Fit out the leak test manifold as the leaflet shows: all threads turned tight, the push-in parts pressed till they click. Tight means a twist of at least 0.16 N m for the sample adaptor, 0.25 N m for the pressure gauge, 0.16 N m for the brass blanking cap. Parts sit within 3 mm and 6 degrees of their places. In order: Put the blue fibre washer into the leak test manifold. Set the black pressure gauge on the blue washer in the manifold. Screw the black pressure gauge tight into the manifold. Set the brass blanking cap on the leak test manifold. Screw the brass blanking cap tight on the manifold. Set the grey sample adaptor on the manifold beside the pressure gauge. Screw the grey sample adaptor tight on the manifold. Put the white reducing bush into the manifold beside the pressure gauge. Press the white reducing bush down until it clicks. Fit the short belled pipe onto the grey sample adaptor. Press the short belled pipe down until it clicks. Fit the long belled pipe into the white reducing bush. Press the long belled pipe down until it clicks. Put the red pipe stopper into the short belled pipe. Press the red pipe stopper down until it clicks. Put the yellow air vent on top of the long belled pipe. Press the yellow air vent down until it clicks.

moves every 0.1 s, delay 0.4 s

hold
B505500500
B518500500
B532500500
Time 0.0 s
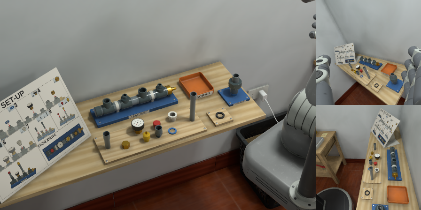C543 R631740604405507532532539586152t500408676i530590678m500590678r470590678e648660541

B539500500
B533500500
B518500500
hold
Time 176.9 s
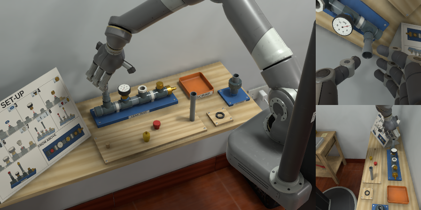C543 R445798611471593522443502418032t500471676i530526678m500527678r470525678e545679574

R500500500t500505500i500495500m500495500r500496500
Rt500505500i500495500m500495500r500496500
Rt500505500i500495500m500495500r500496500
Rt500505500i500495500m500495500r500496500
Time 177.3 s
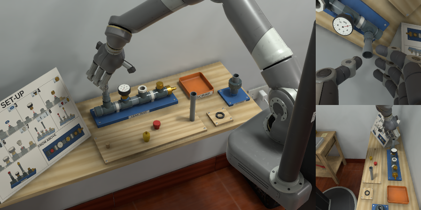C543 R445797611471593522443502418022t500477676i530521678m500522678r470521678e545679574

Rt500505500i500495500m500495500r500496500
Rt500505500i500495500m500495500r500496500
Rt500505500i500495500m500495500r500495500
Rt500505500i500495500m500495500r500495500
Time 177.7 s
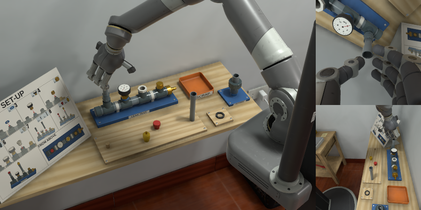C543 R445798611471593522443502418010t500482676i530515678m500516678r470517678e545679574

Rt500505500i500495500m500495500r500495500
Rt500504500m500496500r500495500
R500503500t500502499i500499499m500498499r500499499
R500506500t500504498i500498499m500496498r500499499
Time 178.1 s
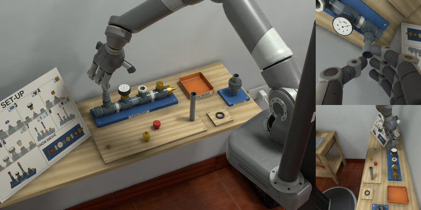C543 R445798611471593522443502418000t500487676i530510678m500511678r470512678e545679574

R500509500m500496499
R500509500r500499500
R501511500t500505498i500498500m500496499r500498500
R501514500t500510496i500496499m500494498r500496499
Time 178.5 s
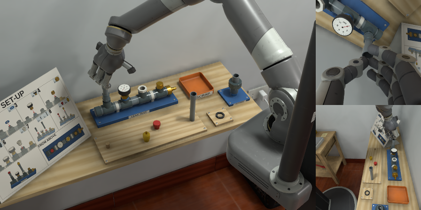C543 R445799611471593522443502418000t500490676i530507677m500510678r470508677e544680574

R502518500t500513494i500494498m500492497r500495498
R502520500
R502520500
hold
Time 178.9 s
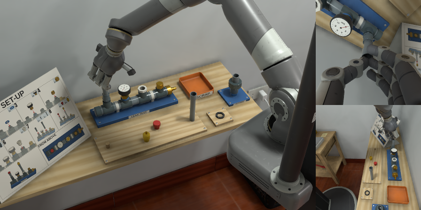C543 R445800611470593522443501418000t500490675i530504677m500508677r470506677e544681574

hold
R502507500t500509496i500503500m500495499r500502500
R504493500t500496499i500514502m500505501r500512502
R516480498499502499500t500482501i500521502m500515501r500522503
R531469496498504500500t500477501i500521502m500514500r500522502
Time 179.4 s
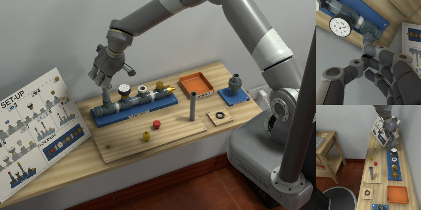C543 R445800611469592522443501418000t500491675i530500676m500508676r470503675e544681574

R546475495498505500500i500518501m500515501r500516501
R553488495497506500500
R556496495497506500500
R558499494497506500500
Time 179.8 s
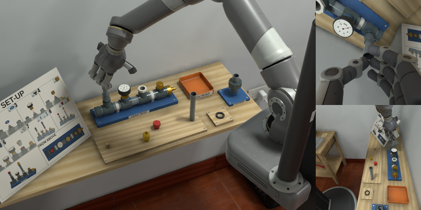C543 R449795611471593522441501419011t500483675i530515677m500518677r470518678e551673572

R558501494497506500500i500501500
R557503494497505500500
R557506494497506500500
R557507495497506500500
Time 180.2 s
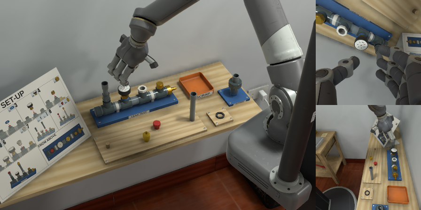C543 R473789609472594521435497424037t500469676i530529678m500529678r470529678e566661567

R557509495497505500500
R556511494497505500500
R553515495498506500500
R548518495498506500500
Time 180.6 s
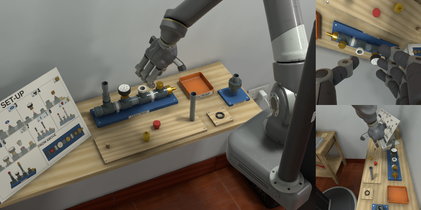C543 R498791606473594520428494431037t500468675i530529678m500529678r470529678e579653561

R534520496498504500500
R520519498498503500500
R508512499499502499500
R502503500
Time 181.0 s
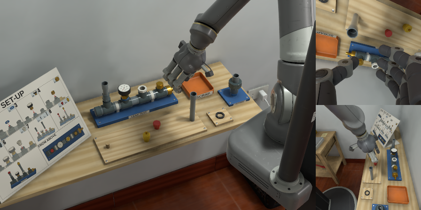C543 R525798603474595519422491438037t500468675i530529678m500529678r470529678e589651558

hold
hold
R500511500
R499522500
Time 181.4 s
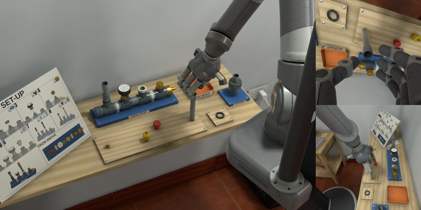C543 R530803603474595518420490441037t500468675i530529678m500529678r470529678e587652560

R499521500
R500515500
R501507500
hold
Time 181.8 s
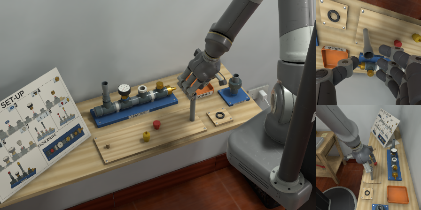C543 R530806603475595518420490441037t500468675i530529678m500529678r470529678e582654563

hold
hold
Rt500503500i500496500m500495500r500496500
Rt500511500i500488500m500488500r500488500
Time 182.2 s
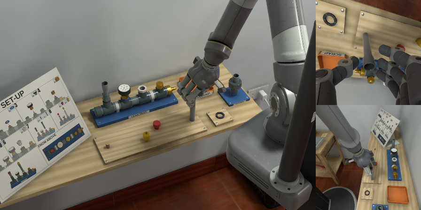C543 R530812603475595518420490441037t500468675i530529678m500529678r470529678e577655564

Rr500488500
Rt500509500i500495500m500494500r500494500
Rt500501500m500498499
Rt500505498i500499499m500494498r500499499
Rt500509496i500496498m500491496r500496498
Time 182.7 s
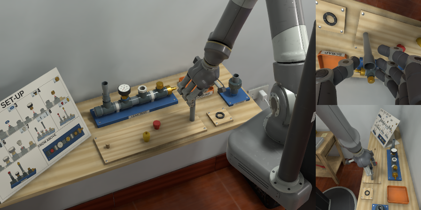C543 R530812603475595518420490441023t500475676i530520678m500521679r470520678e577655564

Rt500512495i500495498m500490497r500495498
R500499500t500512496i500494499m500489497r500495499
R500491500i500496499m500488496
R501482500m500486496
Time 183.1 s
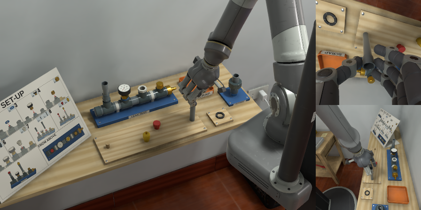C543 R530811603475595518420490441022t500476676i530519678m500522679r470518678e577655564

R501477500r500498500
R501478500i500499500
R500487500
Ri500499500m500484495r500499499
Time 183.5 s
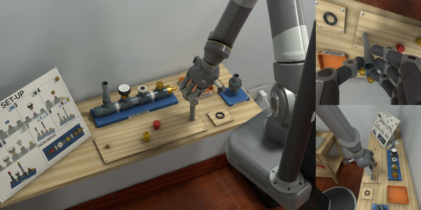C543 R530809603475595518420490441021t500479675i530513676m500523679r470513676e582653562

hold
hold
hold
hold
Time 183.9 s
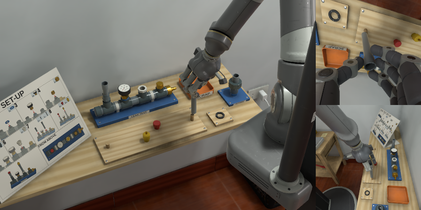C543 R530801603475595518420490441021t500479675i530512676m500523679r470511676e589651560

hold
R500501499
hold
hold
hold
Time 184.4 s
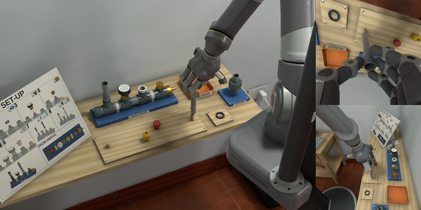C543 R530802603475595518420490441020t500479675i530512676m500523679r470511675e589651560

R496490502
R490480505500499500500e521499499
R481475511499498501500e520502504
R471475517499497501500e511505509
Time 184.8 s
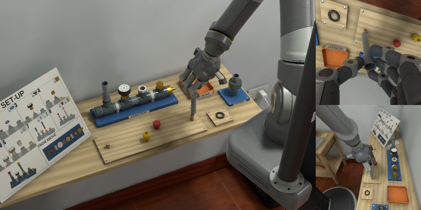C543 R530801602475595518420490441020t500479675i530512676m500523679r470511675e589651560

R462478520499496501500
R458481520499496501500
R457483521500497501500
R458486522500497501500
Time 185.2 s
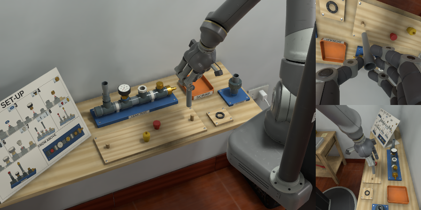C543 R522792607474595517422489438020t500479675i530512676m500523679r470511675e595652561

R456489523500496501500
R456493523500496501500
R459499522500497501500
R463504519500497502500
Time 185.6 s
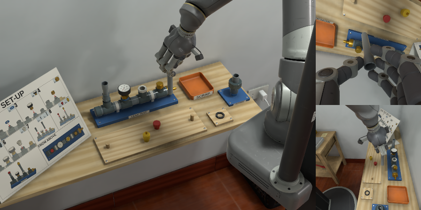C543 R501784617472595514426488434020t500479675i530512676m500523679r470511675e591658569

R474510513500497502500t500509497m500483494
R486514508
R495509503
hold
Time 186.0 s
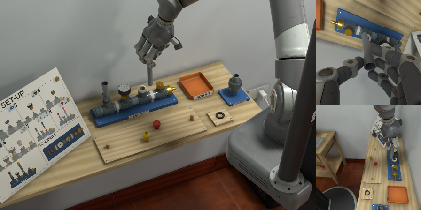C543 R485783626470595511430486430020t500479675i530512676m500523679r470511675e582668579

hold
hold
R500505500
R500508500501500499500
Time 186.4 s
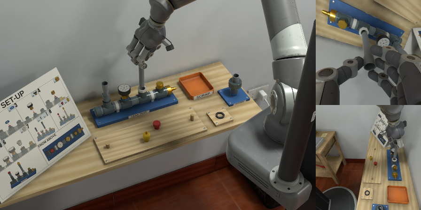C543 R481787628469594511431486429020t500479675i530512676m500523679r470511675e578672582

R500508499
R500505499
R500505500
R500505501
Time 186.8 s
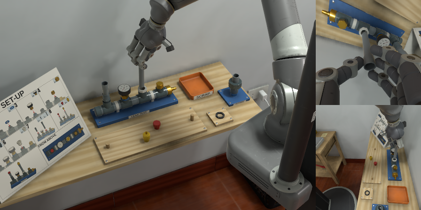C543 R481789628470595512431486429020t500479675i530512676m500523679r470511675e578672582

R500507500
R500510500
R500511500
R500510500
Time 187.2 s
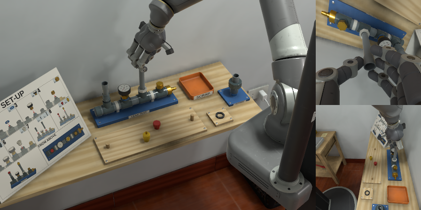C543 R481792628470595512430487429020t500479675i530512676m500523679r470511675e577673583

R500506499
hold
hold
hold
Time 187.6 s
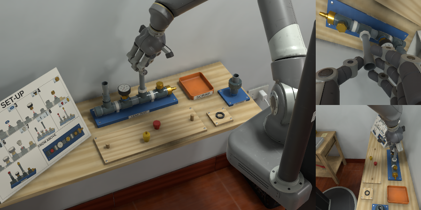C543 R481796628470595512431487429020t500479675i530512676m500523679r470511675e575675584

Rt500507498m500487496
Rt500502499m500495499
R500500500500501500500t500499500i500501500m500501500r500501500
R500499500t500498500i500502500m500502500r500502500
R499493500502500498500t500497500i500504500m500503500r500504500
R497486499504500495500t500496499i500505500m500504499r500505500
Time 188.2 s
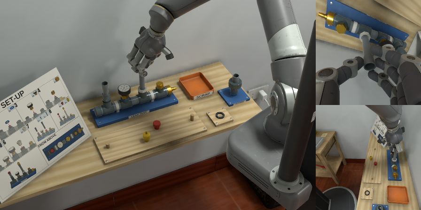C543 R481797627470595512430487429021t500478675i530512676m500523679r470511675e575675584

R496482498506501493500t500495500i500510501m500503499r500511501
R495482498507502492500i500510502m500501499r500510502
R497489499505501495500t500498501i500508502m500499499r500508502
R499496499502500498500r500505502
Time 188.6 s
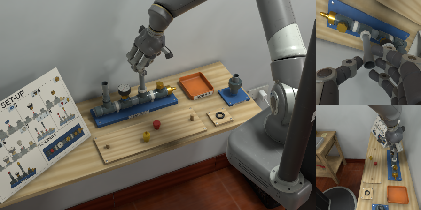C543 R480794627473595515430491430028t500475675i530515676m500526679r470514675e573672581

Rr500503501
R500500500
Rt500504500i500497500m500496500r500496500
Rt500505500i500496500m500495500r500495500
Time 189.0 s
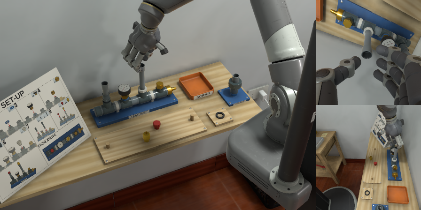C543 R479789627480596522428502430032t500472676i530525678m500527678r470524678e567668576

Rt500505500i500496500r500495500
Rt500505500i500496500m500495500r500495500
Rt500505500i500496500m500495500r500495500
Rt500505500i500496500m500495500r500495500
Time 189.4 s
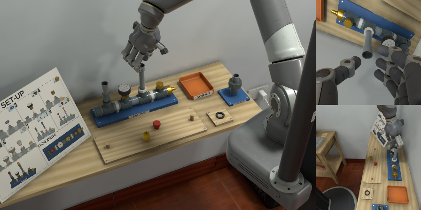C543 R479789627481596522428502430026t500474676i530523678m500524678r470523678e567668576

Rt500505500i500496500m500495500r500495500
Rt500505500i500496500m500495500r500495500
Rt500505500i500496500m500495500r500495500
Rt500505500i500496500m500495500r500495500
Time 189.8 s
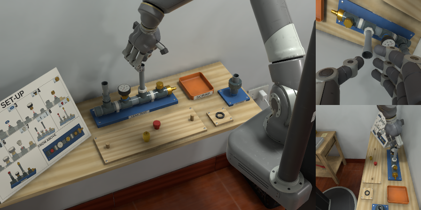C543 R479789627480596522428502430013t500481676i530518678m500518678r470516678e567668576

Rt500505500i500496500m500495500r500495500
Rt500505500i500496500m500495500r500495500
R500501500t500504500i500496500m500496500
R500503500i500496500
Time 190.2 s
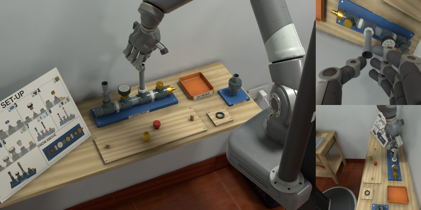C543 R479789627480596522428502430003t500486676i530514678m500512678r470511678e567668576

R500506500t500502499i500499500m500498499
R500508500t500504498m500497498r500498499e500505505
R500509500i500500499m500497499
R501511500t500508497i500497499m500495499r500497499
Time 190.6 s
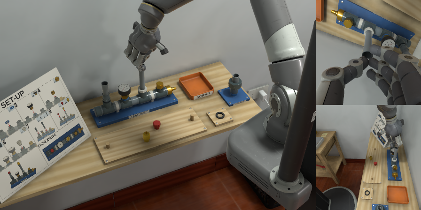C543 R479790627481596522428501430000t500489676i530509678m500510679r470507678e567668576

R501514500t500512495i500495498m500493498r500495498
R501518500t500513495i500495498m500492498r500495498
R501520500
R500521500
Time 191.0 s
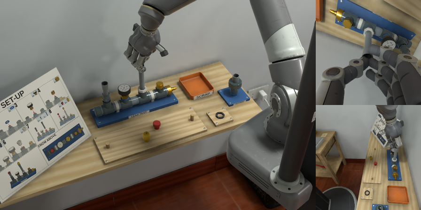C543 R479791627480595523428501430000t500491675i530508677m500509677r470505677e567669577

hold
hold
R501508500t500508496i500502500m500494499r500502500
R501497498t500495499i500512502m500505501r500514502
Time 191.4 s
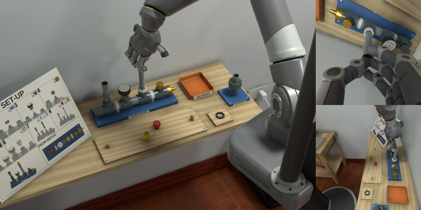C543 R479791627479595523428501430000t500492675i530504675m500509677r470500676e566669577

R505491488499497501500t500480501i500522503m500514501r500525503
R511489475500495503500t500476501i500523502m500514500r500521502
R517506468500494503500i500517501m500517500r500519501
R517527465499494503500
R516539466498494503500
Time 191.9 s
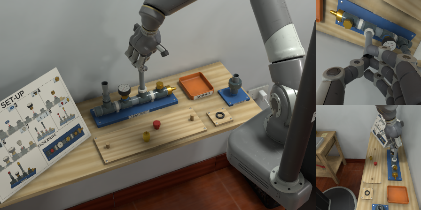C543 R479790626480596522429501430000t500489675i530510676m500511678r470508677e569667576

R516541466498494502500
R516542467498494502500
R513542471498495502500
R509535478498496501500
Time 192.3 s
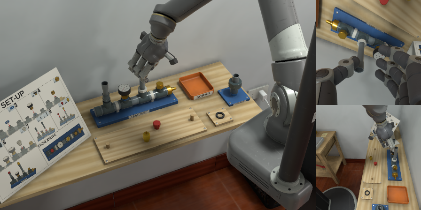C543 R486796612473594519435497424038t500468676i530530678m500529678r470530678e572663572

R506526485499497500500e477507496
R506522488499498500500e473506491
R506522489498498500500e463506482
R504523491499498500500e461509481
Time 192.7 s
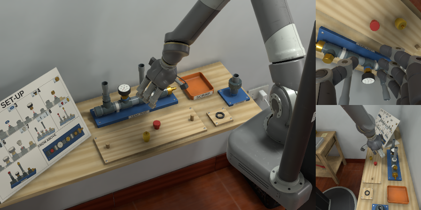C543 R492814599469594514442493419040t500467676i530531678m500531678r470531678e561665571

R502521494500498500500e467512487
R502513498
hold
hold
